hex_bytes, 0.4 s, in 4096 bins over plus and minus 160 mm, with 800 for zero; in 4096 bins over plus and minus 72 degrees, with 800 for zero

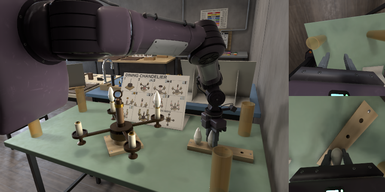R 268 480 729, 0 100 -1, 29 -1 -96, 33. L -541 290 1014, 0 100 0, 60 0 80, 46. Base. Camera 1308, -2 33 94, 100 5 0

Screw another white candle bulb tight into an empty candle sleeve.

7F08085987FE8017CEC54800800800800800800942800800800
